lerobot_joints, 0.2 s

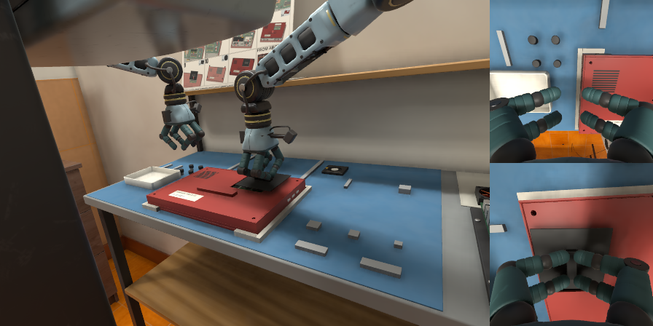R joints 78 -3 -116 80 -98 63 89, 380 71 839, 0 0 -100, -100 3 0, 4, tips 19 -10 108, 19 11 108, -19 11 108, -19 -10 108. L joints 69 78 -95 116 -106 69 -49, 381 334 898, 0 0 -100, 1 -100 0, 23, tips 19 20 109, 19 -20 109, -19 -20 109, -19 20 109. Torso joints 780. Base. Camera -114 -250 1073, 76 57 -30, 57 -81 -11
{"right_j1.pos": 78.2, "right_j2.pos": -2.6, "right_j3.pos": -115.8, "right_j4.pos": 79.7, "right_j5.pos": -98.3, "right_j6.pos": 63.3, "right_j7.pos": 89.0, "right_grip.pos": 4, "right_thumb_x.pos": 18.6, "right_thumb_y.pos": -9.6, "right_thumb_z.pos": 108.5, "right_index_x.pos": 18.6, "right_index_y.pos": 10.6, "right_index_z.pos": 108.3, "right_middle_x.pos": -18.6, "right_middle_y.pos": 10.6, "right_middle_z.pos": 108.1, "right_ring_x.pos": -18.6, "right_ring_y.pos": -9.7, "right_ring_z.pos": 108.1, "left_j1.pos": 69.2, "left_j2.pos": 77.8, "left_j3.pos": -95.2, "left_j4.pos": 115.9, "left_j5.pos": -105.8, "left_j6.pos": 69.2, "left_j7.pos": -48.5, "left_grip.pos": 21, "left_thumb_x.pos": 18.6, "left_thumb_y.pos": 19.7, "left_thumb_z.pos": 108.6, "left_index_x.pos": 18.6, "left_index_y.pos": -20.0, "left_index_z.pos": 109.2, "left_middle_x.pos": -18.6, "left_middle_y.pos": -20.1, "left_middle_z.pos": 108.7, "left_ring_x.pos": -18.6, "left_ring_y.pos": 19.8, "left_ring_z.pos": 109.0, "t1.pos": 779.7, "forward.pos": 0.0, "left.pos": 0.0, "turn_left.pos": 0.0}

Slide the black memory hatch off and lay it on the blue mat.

{"right_j1.pos": 79.8, "right_j2.pos": 0.3, "right_j3.pos": -115.6, "right_j4.pos": 83.2, "right_j5.pos": -98.3, "right_j6.pos": 63.5, "right_j7.pos": 88.9, "right_grip.pos": 0, "right_thumb_x.pos": 18.6, "right_thumb_y.pos": -1.6, "right_thumb_z.pos": 102.5, "right_index_x.pos": 18.6, "right_index_y.pos": -1.4, "right_index_z.pos": 98.3, "right_middle_x.pos": -18.6, "right_middle_y.pos": -1.4, "right_middle_z.pos": 99.1, "right_ring_x.pos": -18.6, "right_ring_y.pos": 1.3, "right_ring_z.pos": 99.1, "left_j1.pos": 69.2, "left_j2.pos": 77.8, "left_j3.pos": -95.2, "left_j4.pos": 115.9, "left_j5.pos": -105.9, "left_j6.pos": 69.2, "left_j7.pos": -48.5, "left_grip.pos": 21, "left_thumb_x.pos": 18.6, "left_thumb_y.pos": 19.8, "left_thumb_z.pos": 108.6, "left_index_x.pos": 18.6, "left_index_y.pos": -20.2, "left_index_z.pos": 109.3, "left_middle_x.pos": -18.6, "left_middle_y.pos": -19.5, "left_middle_z.pos": 108.8, "left_ring_x.pos": -18.6, "left_ring_y.pos": 20.0, "left_ring_z.pos": 109.1, "t1.pos": 779.7, "forward.pos": -0.1, "left.pos": 0.0, "turn_left.pos": 0.0}
